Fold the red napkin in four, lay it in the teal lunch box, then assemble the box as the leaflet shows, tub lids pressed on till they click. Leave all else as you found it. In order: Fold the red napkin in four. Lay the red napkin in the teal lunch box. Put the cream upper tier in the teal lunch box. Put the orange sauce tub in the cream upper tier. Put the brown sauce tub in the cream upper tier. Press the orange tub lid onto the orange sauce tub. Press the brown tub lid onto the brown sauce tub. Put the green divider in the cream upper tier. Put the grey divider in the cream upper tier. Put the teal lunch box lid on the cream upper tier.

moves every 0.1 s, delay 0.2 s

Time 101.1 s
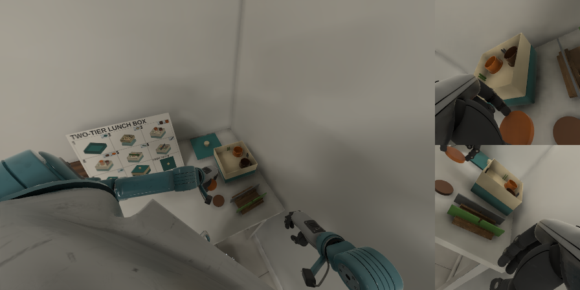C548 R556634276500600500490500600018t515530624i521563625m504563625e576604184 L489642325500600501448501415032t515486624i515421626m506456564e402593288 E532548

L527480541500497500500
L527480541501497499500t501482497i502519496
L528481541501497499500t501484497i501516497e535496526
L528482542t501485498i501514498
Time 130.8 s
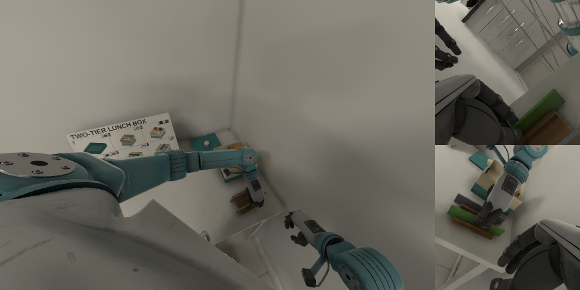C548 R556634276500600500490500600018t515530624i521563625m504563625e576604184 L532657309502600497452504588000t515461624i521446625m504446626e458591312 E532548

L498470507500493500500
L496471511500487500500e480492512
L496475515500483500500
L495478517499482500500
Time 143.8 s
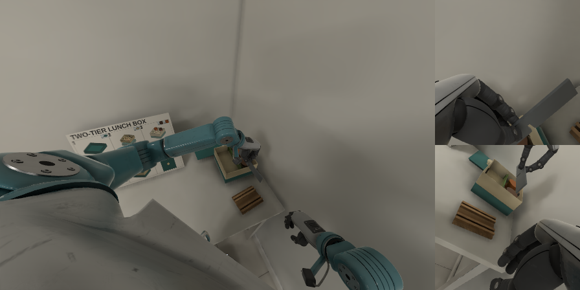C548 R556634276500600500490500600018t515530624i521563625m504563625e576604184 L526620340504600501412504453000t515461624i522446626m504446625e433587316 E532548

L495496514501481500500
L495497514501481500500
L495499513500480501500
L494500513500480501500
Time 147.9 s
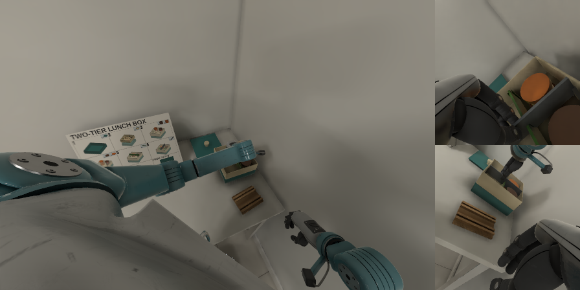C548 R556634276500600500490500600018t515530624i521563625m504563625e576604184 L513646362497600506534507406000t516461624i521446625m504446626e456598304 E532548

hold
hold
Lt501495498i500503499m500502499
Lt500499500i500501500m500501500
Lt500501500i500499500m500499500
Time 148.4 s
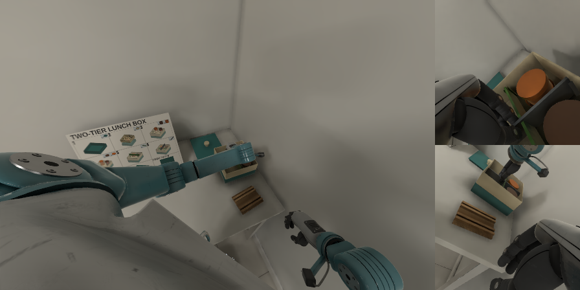C548 R556634276500600500490500600018t515530624i521563625m504563625e576604184 L513648362497600506534507406000t516461624i521446625m504446626e456598303 E532548

Lt500502500i500498500m500498500
Lt500502500i500498500m500497500
Lt500503500i500497500m500497500
Lt500506500i500494500m500493500
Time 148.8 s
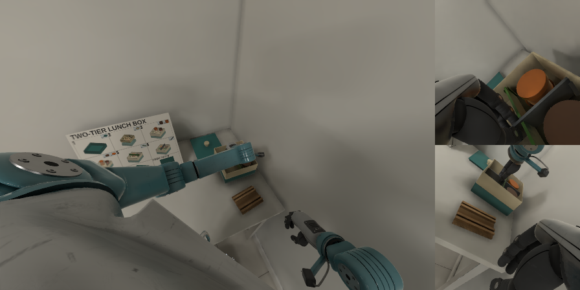C548 R556634276500600500490500600018t515530624i521563625m504563625e576604184 L513648362497600506534507406003t515463625i522444626m504444626e456598303 E532548

Lt500505500
Lm500496500
Lt500501500
hold
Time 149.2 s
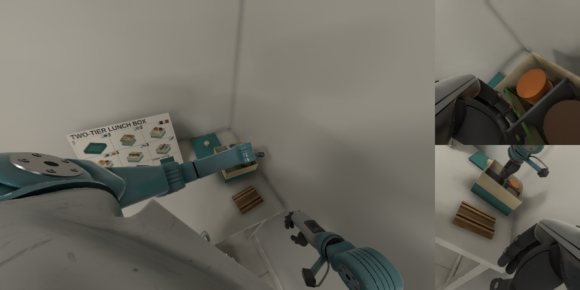C548 R556634276500600500490500600018t515530624i521563625m504563625e576604184 L513648362497600506534507406015t515468625i522439626m504438626e456598303 E532548

hold
L500493500
L500480500
L499477500
L499487500
hold
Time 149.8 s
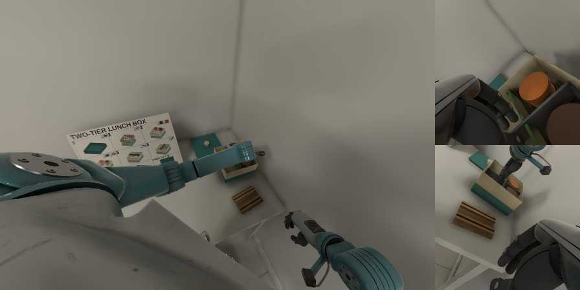C548 R556634276500600500490500600018t515530624i521563625m504563625e576604184 L513645362497600506534507406016t515469625i522438626m504437626e456598304 E532548

L500500500
hold
L499498502t500502500i500498500m500499500
L492490510500503500500t500507500i500492500m500493500
L482482519499506499500t500513500i500487500m500488500e478492515
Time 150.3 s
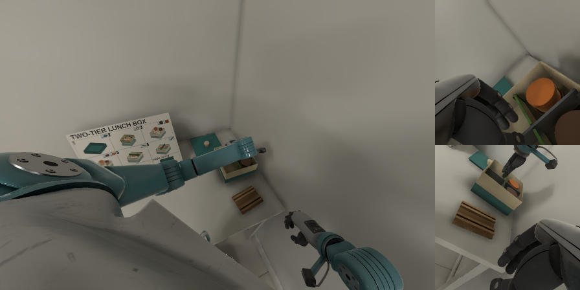C548 R556634276500600500490500600018t515530624i521563625m504563625e576604184 L513641362497600506534507406016t515469625i522438626m504437626e455597304 E532548

L472481529499509499500t500512500i500488500m500488500
L466486537499511500500
L464494540498513500500
L463502541498513499500
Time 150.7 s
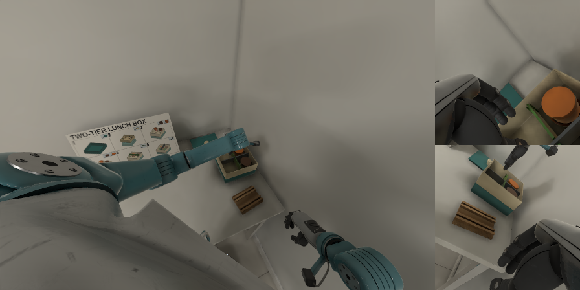C548 R556634276500600500490500600018t515530624i521563625m504563625e576604184 L506636369498600506526506404038t515480625i522427626m504427626e447595309 E532548

L464511540499513499500
L465519538499512500500
L468526534499512500500
L473531530499511499500
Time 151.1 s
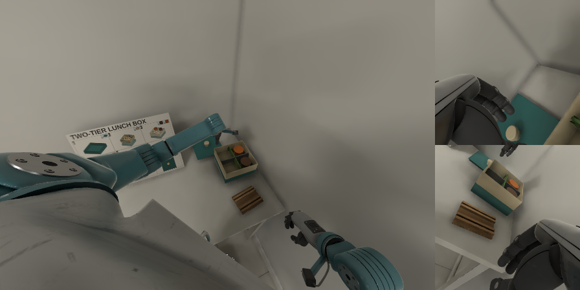C548 R556634276500600500490500600018t515530624i521563625m504563625e577604184 L491636386500600503508503400044t515483625i522424626m504423626e435589314 E532548

L480532521500508499500
L488529512500505500500
L496518505
hold
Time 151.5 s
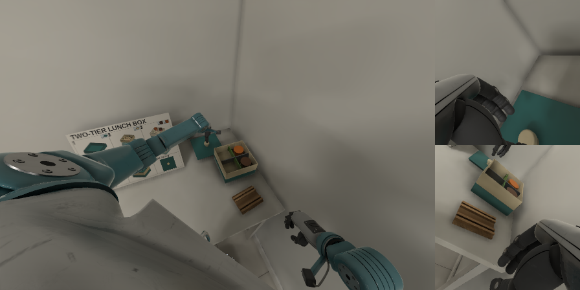C548 R556634275500600500490500600018t515530624i521563625m504563625e577604184 L479648398500600502493502400044t515483625i522424626m504423626e432587316 E532548

L500501500
hold
hold
hold
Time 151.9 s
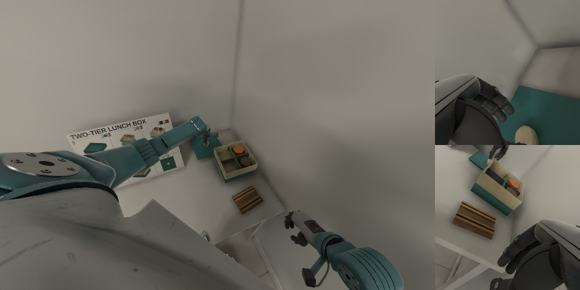C548 R556634276500600500490500600018t515530624i521563625m504563625e576604184 L478652399500600502491502400044t515483625i522424626m504423626e434587317 E532548

L501509498
L501517496
L501518497
L501513499
L500507500
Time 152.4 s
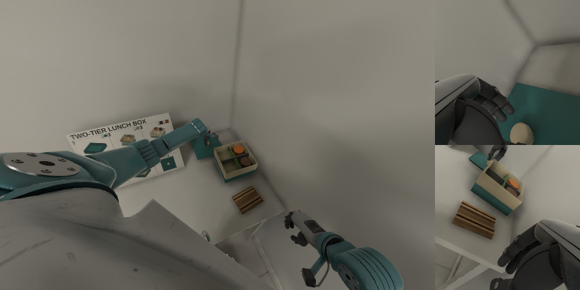C548 R556634276500600500490500600018t515530624i521563625m504563625e576604184 L478656399500600502491502400044t515483625i522424626m504423626e435588316 E532548

hold
hold
L500500500500499500500
hold
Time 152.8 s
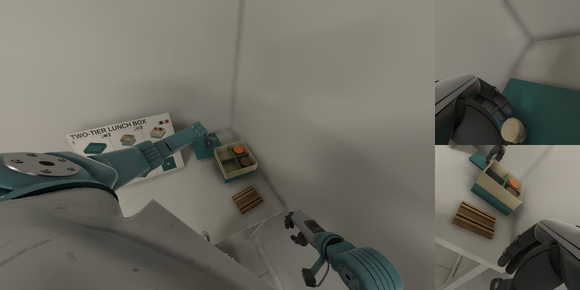C548 R556634276500600500490500600018t515530624i521563625m504563625e576604184 L478659398500600502491502400044t515483625i522424626m504423626e437588316 E532548

hold
Lt500493500i499506500m500506500
hold
Lt500494500i500506500m500506500
Lt500495500i500506500m500506500
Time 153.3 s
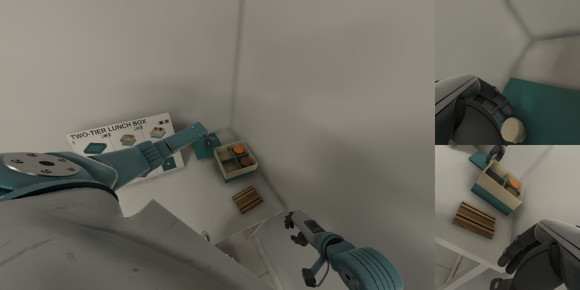C548 R556634276500600500490500600018t515530624i521563625m504563625e576604184 L478659398500600502492502400042t515482625i521425626m504425626e437588316 E532548

Lt500495500i500506500m500506500
Lt500495500i500506500m500506500
Lt500498499i500502499m500502499
Lt501489497i500507498m500504498
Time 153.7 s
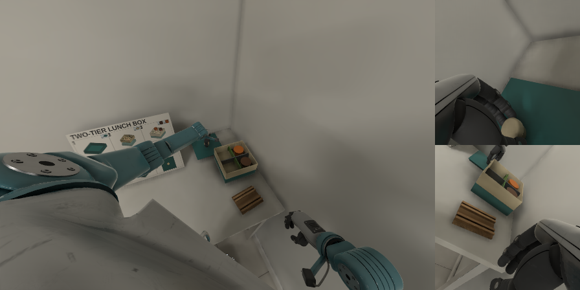C548 R556634276500600500490500600018t515530624i521563625m504563625e576604184 L478659398500600502492502400027t515475625i521433626m504433626e437588316 E532548

Lt502479494i499513496m501507497
Lt502473490i499517494m501509496
L502491501t501481494i499512496m500507497
L505474502t501482495i500511497e490493505
L509458504500501500500i499512496e487489508
L512451504t502479493i499513496m501508497e491488509
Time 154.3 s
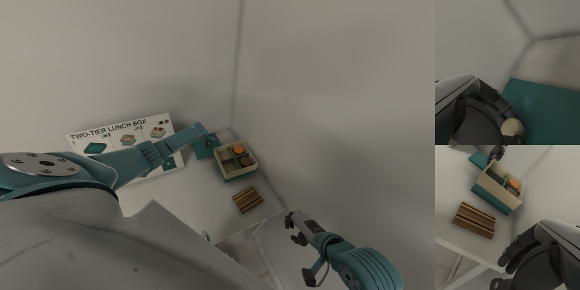C548 R556634275500600500490500600018t515530624i521563625m504563625e576604184 L479659398500600501492501400023t516472624i521435625m504434625e437588316 E532548

L516450501500501500500t502476492i499515495m501509497e495489509
L519450498t502475492
L522462487500501500500
L526481472t502475491m501509496
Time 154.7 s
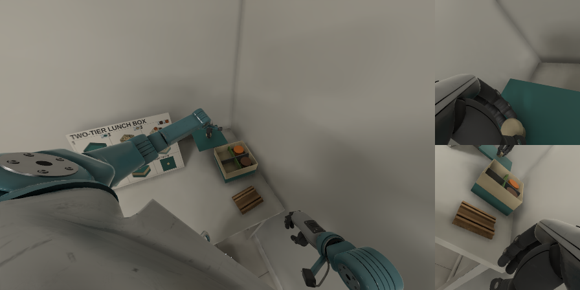C548 R556634275500600500490500600018t515530624i521563625m504563625e576604184 L483640399500600502491502400023t516472624i521435625m504434625e433584319 E532548

L529496461499501500500
L531499458499501500500
L533498459500501500500
L535498460500501500500
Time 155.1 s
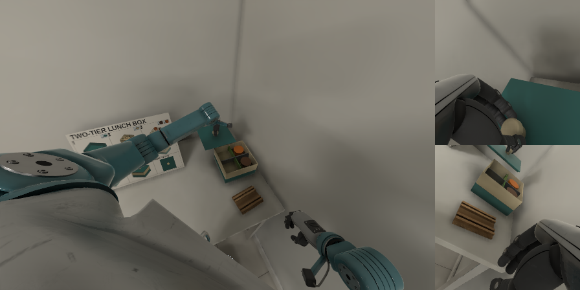C548 R556634275500600500490500600018t515530624i521563625m504563625e577604184 L494630389500600502490502401022t515472624i521435625m504434625e434585318 E532548

L534501462e517509493
L533504466500501500500
L528507472
L521510479499501500500
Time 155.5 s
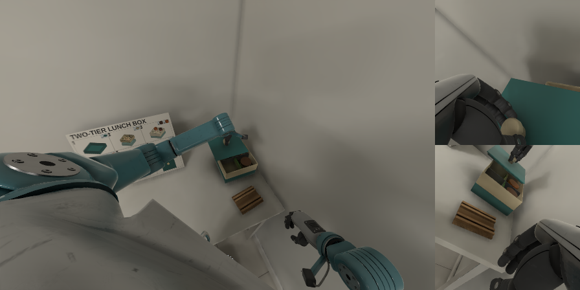C548 R556634275500600500490500600018t515530624i521563625m504563625e576604184 L508630373500600502488502401022t515472624i522435625m504433625e439590314 E532548

L513509487
L506505494
hold
hold
